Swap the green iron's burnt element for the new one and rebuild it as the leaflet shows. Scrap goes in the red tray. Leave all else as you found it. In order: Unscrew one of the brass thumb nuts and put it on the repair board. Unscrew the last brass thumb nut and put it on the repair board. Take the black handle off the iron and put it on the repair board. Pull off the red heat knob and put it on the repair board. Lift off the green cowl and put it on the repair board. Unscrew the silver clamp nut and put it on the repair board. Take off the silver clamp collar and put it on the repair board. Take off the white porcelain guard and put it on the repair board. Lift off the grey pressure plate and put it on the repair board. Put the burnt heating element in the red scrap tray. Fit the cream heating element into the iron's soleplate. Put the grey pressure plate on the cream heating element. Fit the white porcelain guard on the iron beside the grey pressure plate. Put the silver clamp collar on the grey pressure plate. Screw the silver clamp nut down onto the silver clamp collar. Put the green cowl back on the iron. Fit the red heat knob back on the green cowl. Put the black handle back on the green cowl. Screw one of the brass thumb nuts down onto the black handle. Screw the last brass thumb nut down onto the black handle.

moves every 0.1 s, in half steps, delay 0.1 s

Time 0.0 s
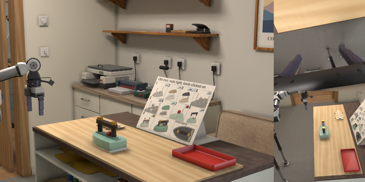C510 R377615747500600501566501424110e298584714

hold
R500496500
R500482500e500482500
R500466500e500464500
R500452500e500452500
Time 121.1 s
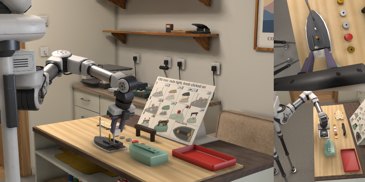C510 R478621692477593530579500561030e417550720

R500432500
R499432502
R503434502
R530440505
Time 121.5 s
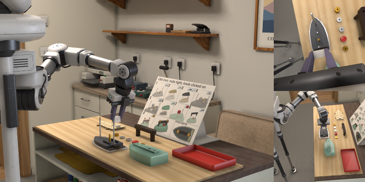C510 R478607692477593530579500561030e414543718

R559452508
R582488511500502500500
R592526513
R592554513
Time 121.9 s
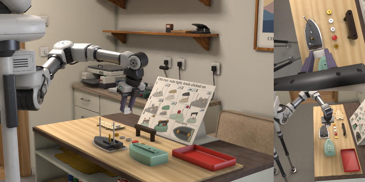C510 R491600694477593530579501561030e422539715

R587566514
R576578512
R565586510
R552592508
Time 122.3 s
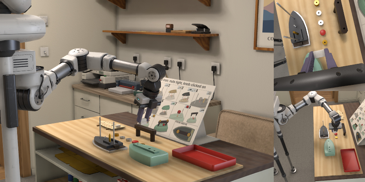C510 R508614697476593530579501561030e437547712

R542592506
R525584502
R513574502
R504558501
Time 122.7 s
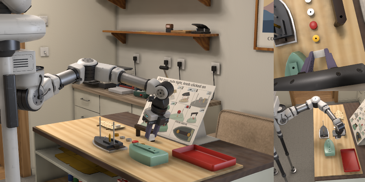C510 R515632698477593530579500561030e446558710

R500544500
R500528500
R500516500500500500514
R500506500
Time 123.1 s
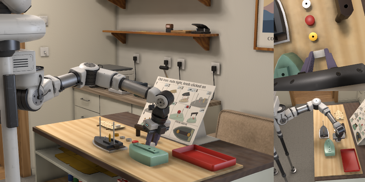C510 R516640698477593530579500561030e448563710

hold
hold
hold
hold
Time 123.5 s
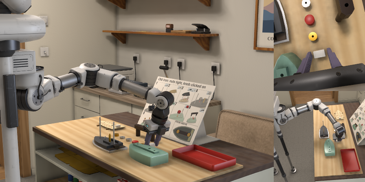C510 R516641698477593530579500561044e448563710

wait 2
R500476500
R497448501498500499518
R491418503493500496500e471466512
R478404504488500492537
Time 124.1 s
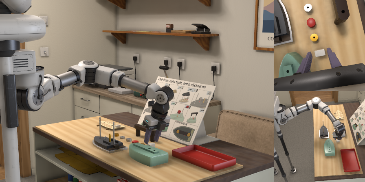C510 R515634698478593529579500561044e447561710

R457402510488500489500
R436410513488498489540
R417428517485498490536
R403444520484500492500
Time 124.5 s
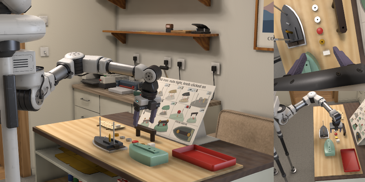C510 R505614700485597521579499561086e432552716

R394464523485500490500
R389482522485500490500
R389504522485500490500
R394524523485500490500
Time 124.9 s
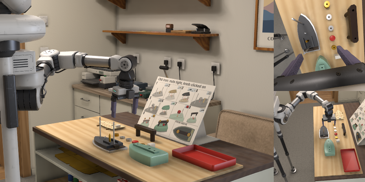C510 R483608704493599511579499561100e405549721

R411552518485498490500
R436572513486498493500
R467576507491500496500
R489568502
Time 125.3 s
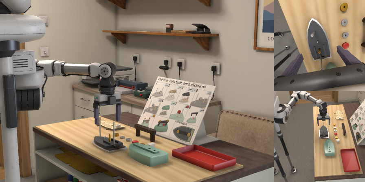C510 R467619708500600501579500561100e380559721

R498556499e499538504
R500544500e505530503
R500530500
R502518501
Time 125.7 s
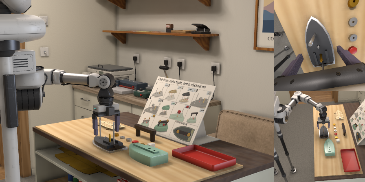C510 R466630708500600500579500561100e378567722

R500510500
R500504500
hold
hold
R499516497
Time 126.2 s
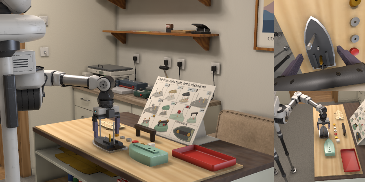C510 R466632708500600500579500561100e378568722

R499530497
R499536497
R500532500
R500524500
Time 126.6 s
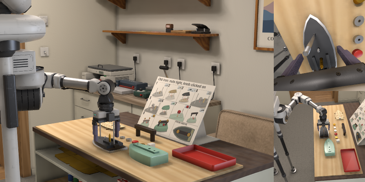C510 R466636707500600500579500561100e378570722

R500516500
R500508500
hold
hold
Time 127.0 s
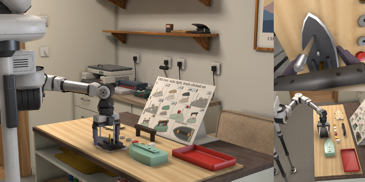C510 R466640707500600500579500561100e378572722

R500500500500500500477
hold
hold
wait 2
R500500500
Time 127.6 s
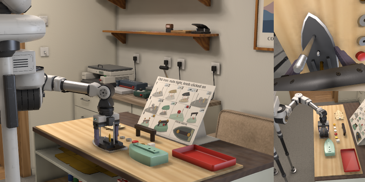C510 R466640707500600500579500561086e378572722

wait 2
R500474500
R500448500
R500430500
R500422500
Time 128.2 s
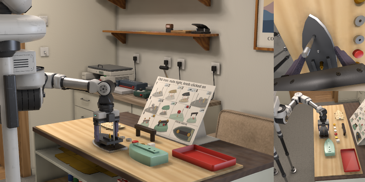C510 R466635707500600500579500561086e378570722

R500424500
R502428501
R500432500
R500432500
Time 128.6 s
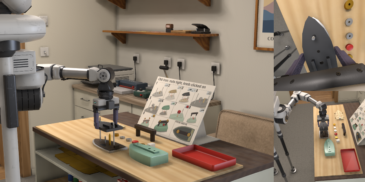C510 R466620707500600500579500561086e378562721

R500440500
R500448500
R501466498
hold
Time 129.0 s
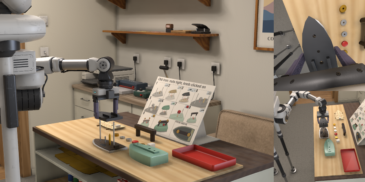C510 R466610707500600500579500561086e378557720

R500494500
hold
hold
hold
hold
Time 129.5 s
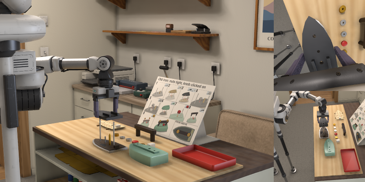C510 R466609707500600500579500561086e378556720

R498494499
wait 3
R494478508
R487464523
R477460549
R466470573
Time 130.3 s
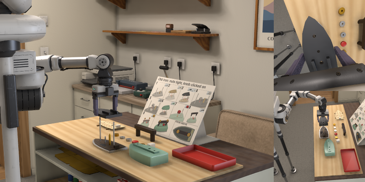C510 R465606709500600500579500561086e376555719

R460484589
R457498594
R455512593
R456524591501500498500
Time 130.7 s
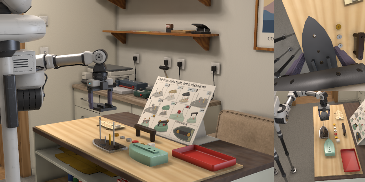C510 R457604726500600500579501561086e369556717

R460538586
R463548581
R470562571
R472572561
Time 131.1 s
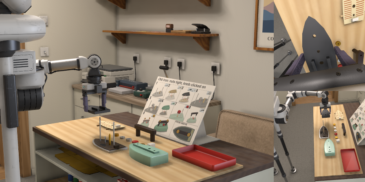C510 R448612744500600500579500561086e364562716

R480580544
R485582531
R492576516
R497564508
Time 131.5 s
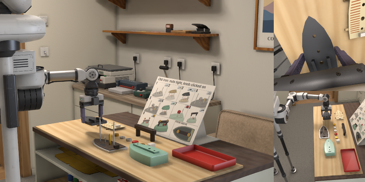C510 R443629755500600500579500561086e363571716

R499546502
R500534500
R500520500e503522499
R501514498500500500514e504518501
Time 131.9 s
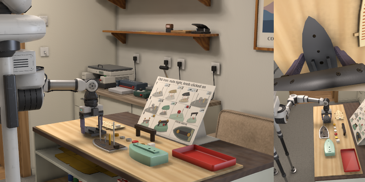C510 R443642756500600500579500561086e363577716

R499504497e500504500
R499502497
hold
hold
